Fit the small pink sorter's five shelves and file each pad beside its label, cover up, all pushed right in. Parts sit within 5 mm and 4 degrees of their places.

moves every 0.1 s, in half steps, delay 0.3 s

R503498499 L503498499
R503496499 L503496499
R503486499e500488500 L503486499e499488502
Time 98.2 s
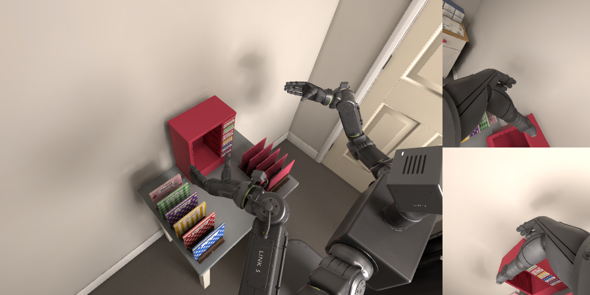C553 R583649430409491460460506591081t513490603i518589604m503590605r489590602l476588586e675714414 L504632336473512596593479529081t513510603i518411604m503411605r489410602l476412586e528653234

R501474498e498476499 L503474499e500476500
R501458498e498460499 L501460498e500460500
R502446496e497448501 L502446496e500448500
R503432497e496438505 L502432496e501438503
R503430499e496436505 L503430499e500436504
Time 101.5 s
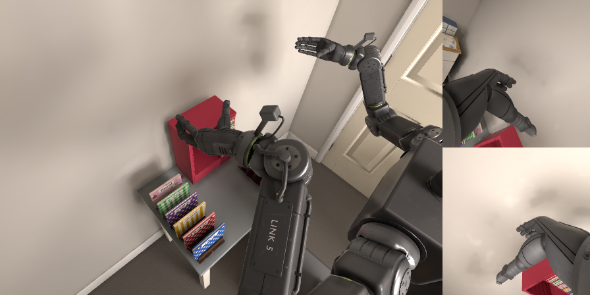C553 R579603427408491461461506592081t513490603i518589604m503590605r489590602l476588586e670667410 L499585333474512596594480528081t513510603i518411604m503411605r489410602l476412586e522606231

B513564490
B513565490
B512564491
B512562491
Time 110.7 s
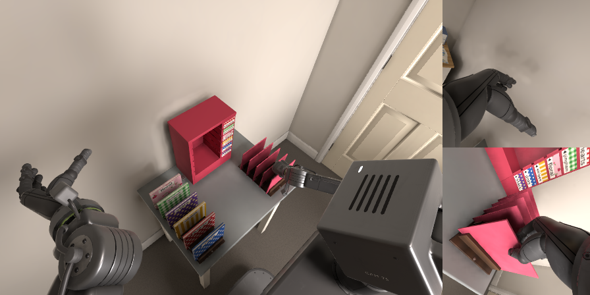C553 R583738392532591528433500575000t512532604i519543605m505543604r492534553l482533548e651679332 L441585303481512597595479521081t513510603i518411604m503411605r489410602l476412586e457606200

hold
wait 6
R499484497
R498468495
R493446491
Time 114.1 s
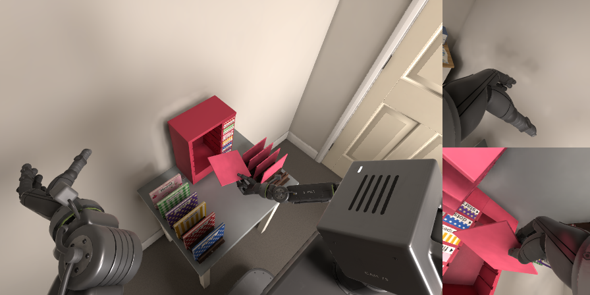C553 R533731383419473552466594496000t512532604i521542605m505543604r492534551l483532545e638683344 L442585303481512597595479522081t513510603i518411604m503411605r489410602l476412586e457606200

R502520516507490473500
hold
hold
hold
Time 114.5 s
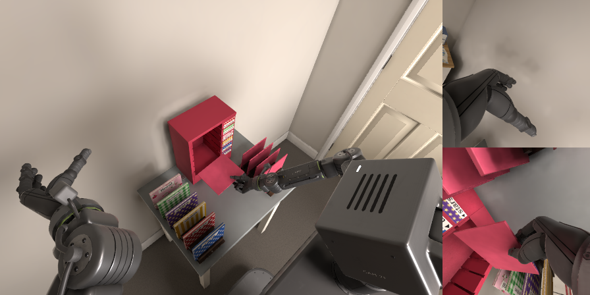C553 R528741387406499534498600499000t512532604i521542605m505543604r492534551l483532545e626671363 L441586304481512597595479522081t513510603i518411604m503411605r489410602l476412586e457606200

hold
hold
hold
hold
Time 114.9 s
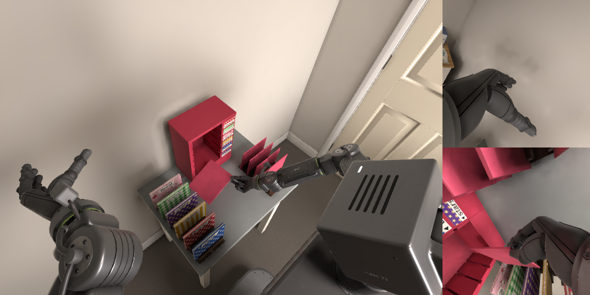C553 R528742387406502533502600500000t511538601i519536603m505542604r492534551l483532545e624669365 L442585303481512597595479521081t513510603i518411604m503411605r489410602l476412586e457606199

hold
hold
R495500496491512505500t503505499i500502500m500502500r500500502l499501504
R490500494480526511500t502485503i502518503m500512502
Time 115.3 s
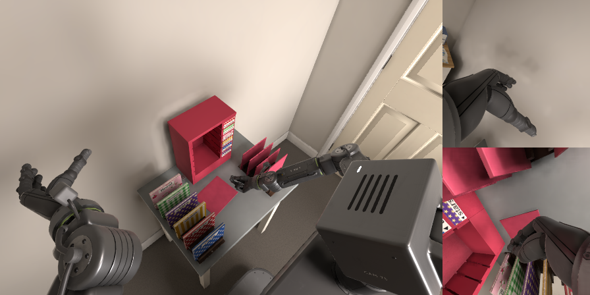C553 R528742387406502533502600500000t511539601i519536603m505542604r492534551l483532545e624669365 L441585303481512597595479521081t513510603i518411604m503411605r489410602l476412586e457606200

R481502488466544520500t502479503i502520503m500517501
R474504485456558527500t502474503i503524502m500519501r500500502
R468506483445574534500t500478501i500518500m500519500l501500501
R463510485439584538500t500481500i499521500m500518500r500500502
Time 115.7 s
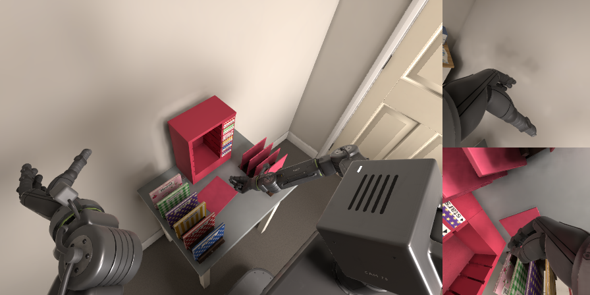C553 R527742387408501540499600495000t512534602i520545605m505549605r492534553l482533549e623670365 L441585303481512597595479521081t513510603i518411604m503411605r489410602l476412586e457606200

R459512485431594541500t500483500i499519500m500517500
R455516488425602545500i499513499
R453518489420606547500t500494500e431566441
R451518493419610549500e421560439
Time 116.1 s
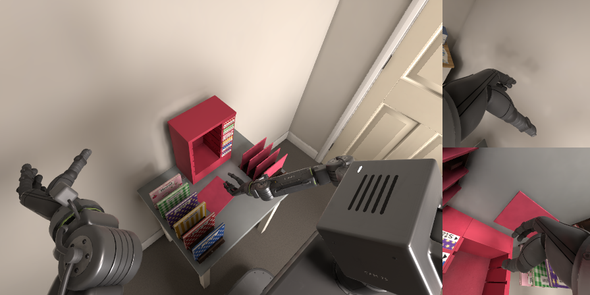C553 R523743386430503571475592471053t513507604i521571606m505573606r492533555l482533550e621678359 L441585303481512597595479521081t513510603i518411604m503411605r489410602l476412586e457606200

R451520497418612551500i500501500
R452522500417612550500
R454522502417612550500
R456522506417612550500
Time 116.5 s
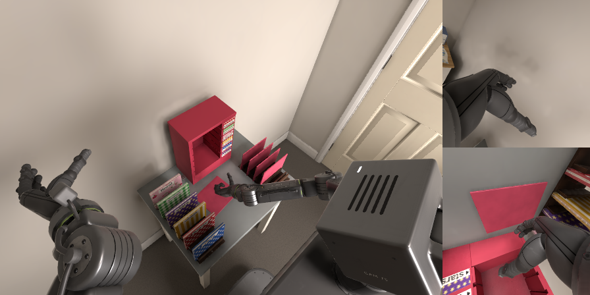C553 R517747386475527593435566463070t513498604i520580605m505581606r492533555l482533550e611688350 L441585303481512597595479522081t513510603i518411604m503411605r489410602l476412586e457606200

R458522507418610551500
R462522508419608549500
R468522510422604548500
R471522512427600546500
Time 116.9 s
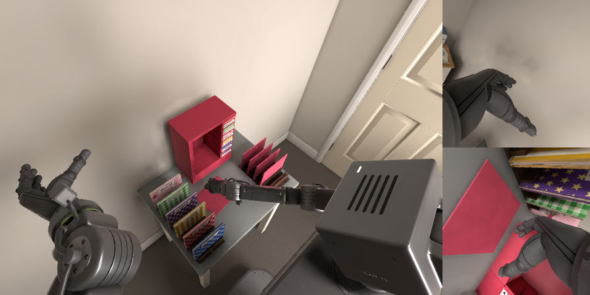C553 R511752386515565574406533491070t513498604i520581605m505581606r492533555l482533550e597695341 L441585303481512597595479522081t513510603i518411604m503411605r489410602l476412586e457606200

R478522512433590542500
R480518511442580536500
R486516507451566530500
R489512506462552523500
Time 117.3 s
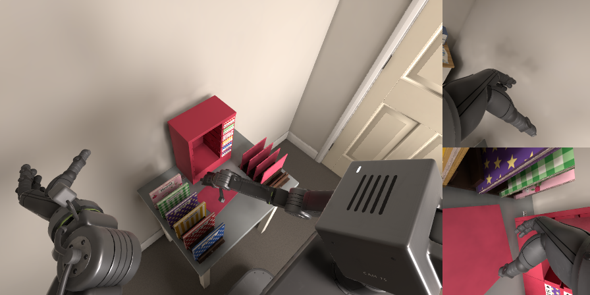C553 R505756386525593527408514536070t513498604i520581605m505581606r492533555l482533550e583695336 L441585303481512597595479522081t513510603i518411604m503411605r489410602l476412586e457606200

R495520502477534514500
R499524502488518508500
R502530501
R503528499
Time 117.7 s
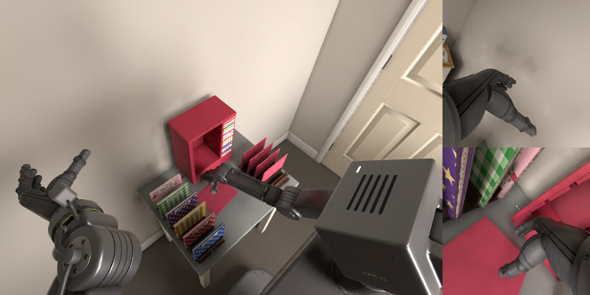C553 R502759387513599494423514563070t513498604i520581605m505581606r492533555l482533550e576693335 L441585303481512597595479521081t513510603i518411604m503411605r489410602l476412586e457606199

R502524501
R502518501
R503512499
R503506499
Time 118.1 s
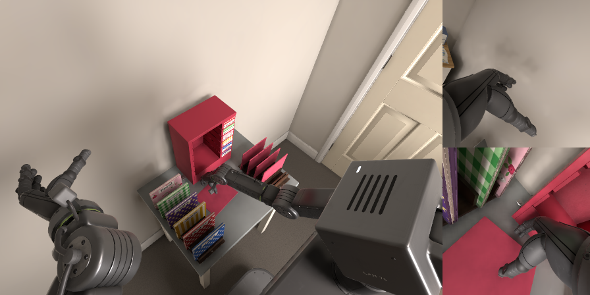C553 R502764386511599490426515566070t513498604i520581605m505581606r492533555l482533550e573691336 L441585303481512597595479521081t513510603i518411604m503411605r489410602l476412586e457606199

hold
hold
Rm500500499
hold
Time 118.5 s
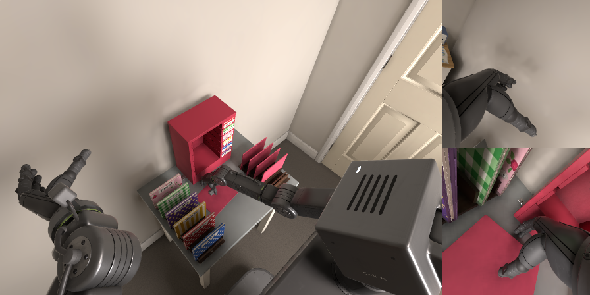C553 R502766387510599490426514566070t513498604i520581605m505581606r492533555l482533550e572691336 L441585303481512597595479521081t513510603i518411604m503411605r489410602l476412586e457606199

hold
R508500497
R515500491m500500501
R523500481
R533500473
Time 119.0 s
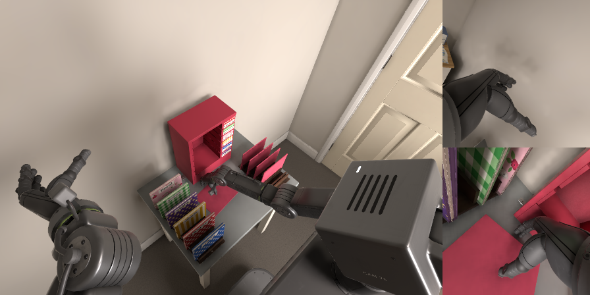C553 R502766387511599490426514566070t513498604i520581605m505581604r492533555l482533550e572691336 L441585303481512597595479521081t513510603i518411604m503411605r489410602l476412586e457606200

R543500464e559532479
R551500456e575532481
R560500449m500498500e591528490
R566500441e598522493
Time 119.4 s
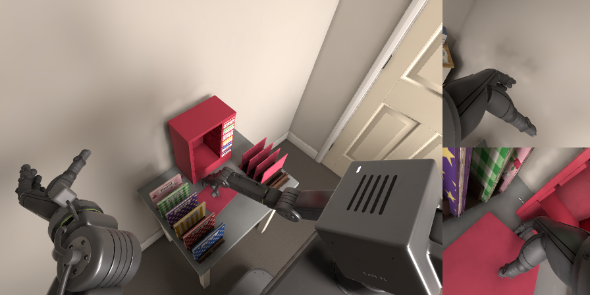C553 R505766384510599491426514566071t513498604i520581605m505582605r492533555l482533550e575693334 L441585303481512597595479521081t513510603i518411604m503411605r489410602l476412586e457606199

R571500434e599520485
R574500431
R575500429
R576500432
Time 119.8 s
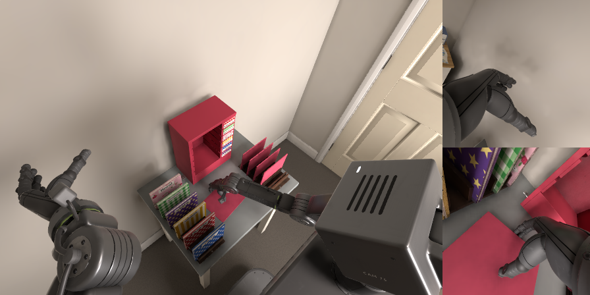C553 R514766377511599491426514566070t513498604i520581605m505581605r492533555l482533550e588698332 L441585303481512597595479521081t513510603i518411604m503411605r489410602l476412586e457606200

R575500434
R572500437m500501500
R568500441
R562500445
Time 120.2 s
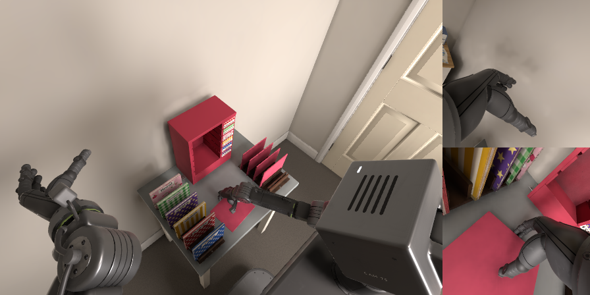C553 R525766366510599491426514566070t513498604i520581605m505581605r492533555l482533550e603701327 L441585303481512597595479521081t513510603i518411604m503411605r489410602l476412586e457606199

R555500451
R547500459m500499500
R536500470
R526500478
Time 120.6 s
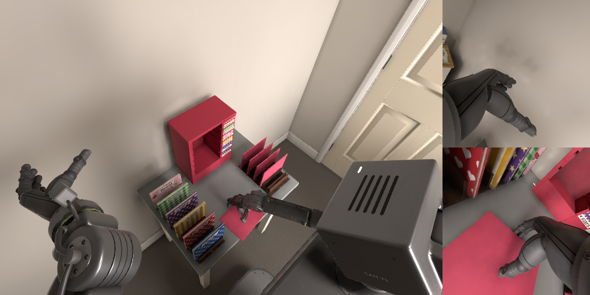C553 R535766357510599491426514566071t513498604i520581605m505582605r492533555l482533550e615701320 L441585303481512597595479521081t513510603i518411604m503411605r489410602l476412586e457606200

hold
hold
hold
hold
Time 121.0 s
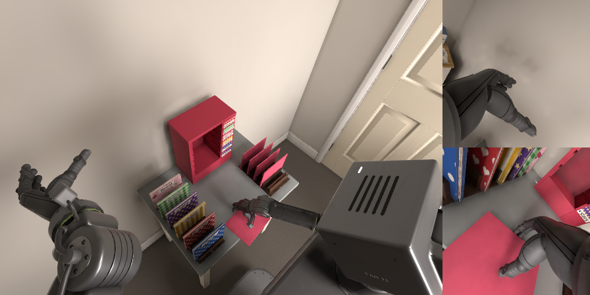C553 R541766352510599491426514566071t513498604i520581605m505581605r492533555l482533550e621701316 L441585303481512597595479521081t513510603i518411604m503411605r489410602l476412586e457606200

R499492502t500503500i500497500m500497500
R498482504t500509500i500492500m500491500
R498464506t500512500i500488500m500488500
R499448502503498499500t500512500i500488500m500488500
R506440496511484494500t500503500i500498500m500498500
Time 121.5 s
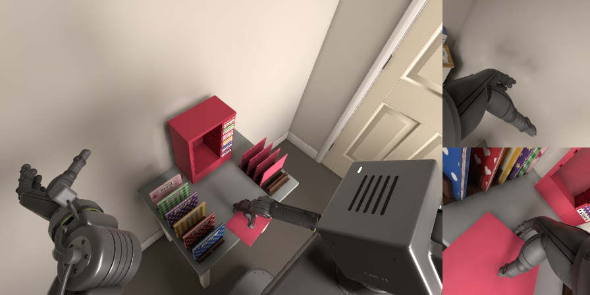C553 R541766352511599490426514566070t513498604i520580605m505581605r492533555l482533550e622700316 L441585303481512597595479521081t513510603i518411604m503411605r489410602l476412586e457606200

R514440486525468487500t501514499i499494500m500494499r500501499l500500499
R524448478542446476500t500503500i500497500m500497500r500500501l499500500
R534458471556426469500t500508499i500494499m500495499r500500499l500500499
R543470464568410461500t501518496i499488498m500489498r500500498l500500498
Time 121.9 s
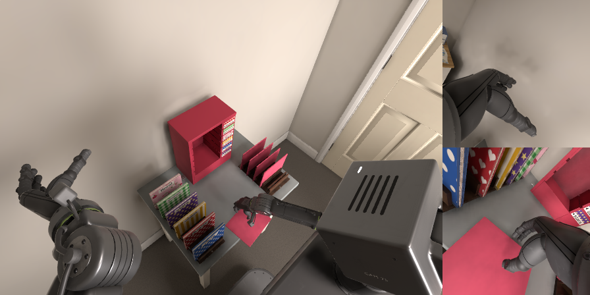C553 R540759353511599492425514565045t513510605i520568605m505568605r492533555l482533550e623700317 L441585303481512597595479521081t513510603i518411604m503411605r489410602l476412586e457606200

R554482459577400456500t499497500i501500500m500500501r500500501l501500500
R561494456582394454500i500503501r500500501
R568506455584390453500t499488502e564456533
R573516454585388451500m500502500l500500501e562454532
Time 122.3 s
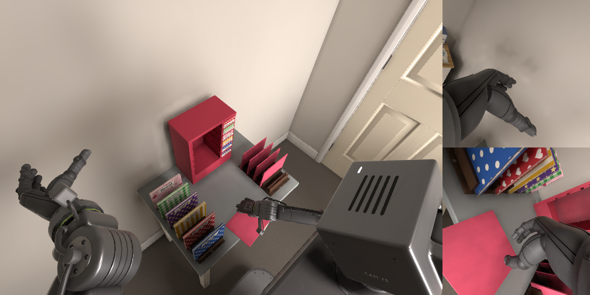C553 R545752350523594524409512540029t513521604i520562605m505563604r492534554l482533549e630697320 L441585303481512597595479521081t513510603i518411604m503411605r489410602l476412586e457606200

R574524457585388451500e556454532
R574532461585390451500e547456528
R575540466584390453500
R572546473584390453500
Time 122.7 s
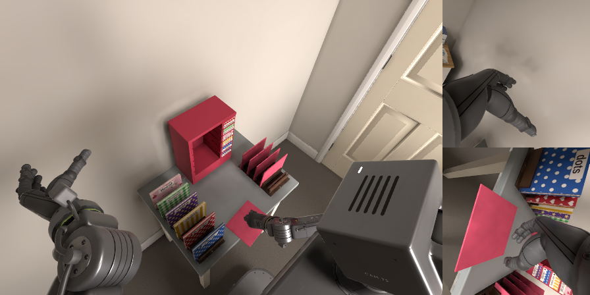C553 R555751345514566574405529493038t512514605i520565606m505565606r492534555l482533550e640691325 L441585303481512597595479521081t513510603i518411604m503411605r489410602l476412586e457606200

R567550480584388453500
R559552488585388451500
R550554495585388451500
R540554503582394454500
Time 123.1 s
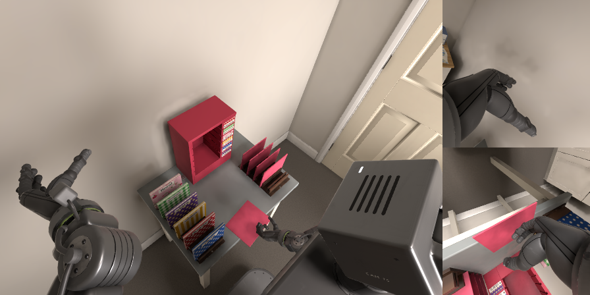C553 R564755340475527593431562463039t512514605i520565606m505565605r492534555l482533550e647684329 L441585303481512597595479521081t513510603i518411604m503411605r489410602l476412586e457606200

R530552510578400457500
R523546514567412463500
R514538512554428468500
R509524510537452478500
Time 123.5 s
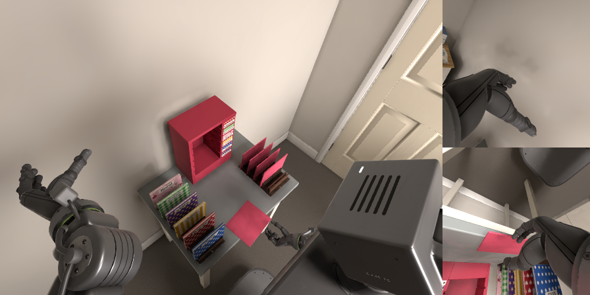C553 R571763338427501569473591470039t512514605i520565606m505565605r492534555l482533550e648681334 L441585303481512597595479521081t513510603i518411604m503411605r489410602l476412586e457606200

hold
hold
hold
hold
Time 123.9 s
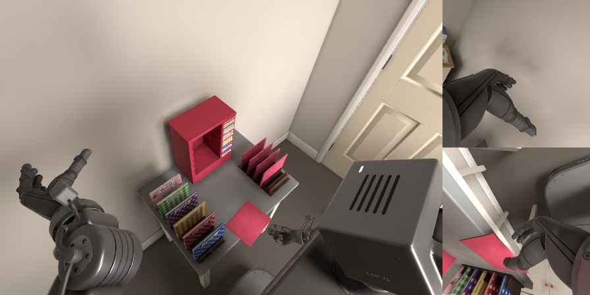C553 R573769339405499532498600496039t512514605i520565606m505565605r492534555l482533550e645681338 L441585303481512597595479521081t513510603i518411604m503411605r489410602l476412586e457606200

R496500498t500505500i500497500m500497500
R489502500t500507500i500495500m500495500
R477502503i500495500
R465502507t500506500i500494500m500495500
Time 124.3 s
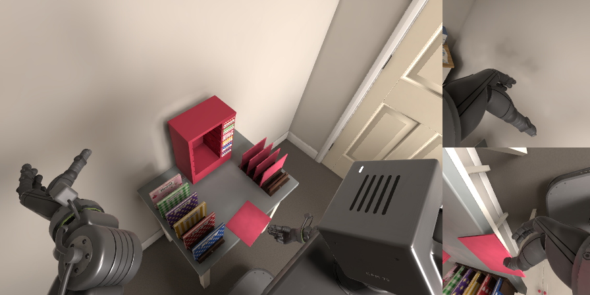C553 R573770339404500528500600500038t512514605i520565606m505565605r492534555l482533550e645680338 L441585303481512597595479521081t513510603i518411604m503411605r489410602l476412586e457606200

R454500511t500505500i500494500m500495500
R446500515t500505500i500494500m500495500
R452500512t500505500i500494500m500495500
R460500512t500505500i500494500m500495500
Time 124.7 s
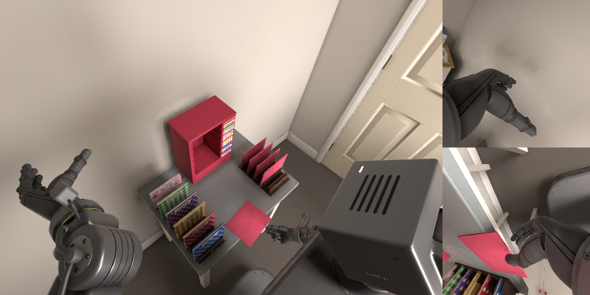C553 R569770340404500528500600500025t512521605i520558606m505559605r492534555l482533550e644682338 L441585303481512597595479521081t513510603i518411604m503411605r489410602l476412586e457606200

R475500507t500505500i500494500m500495500
Rt500505500i500494500m500495500
R496498500t500505500i500494500m500495500
R498498499t500506500i500493500m500495500
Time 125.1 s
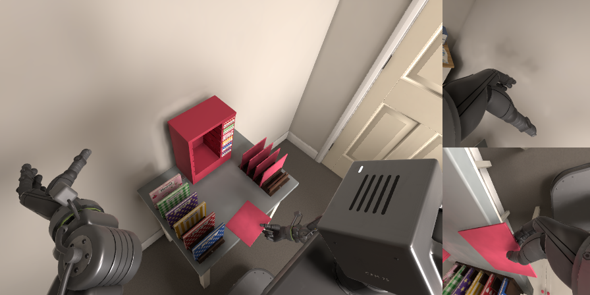C553 R562770342404500528500600500012t513527605i520551606m505553605r492534555l482533550e641684338 L441585303481512597595479521081t513510603i518411604m503411605r489410602l476412586e457606200

Rt500501499m500495500
Rt500500499i500497499m500495500
Rt501509497i499494498m500498499
Rt502524491i498491496m500493495r500500498l500500498
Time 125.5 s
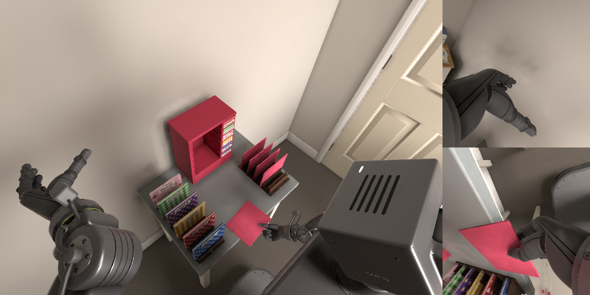C553 R561770342404500528500600500002t513531605i520545606m505547605r492534555l482533550e640684338 L441585303481512597595479521081t513510603i518411604m503411605r489410602l476412586e457606200

Rt504534484i496487494m499489493
Rt505535481i495485492m499488492r500500497l501500498
Rm498489493l501501498
Ri494484492r500500498
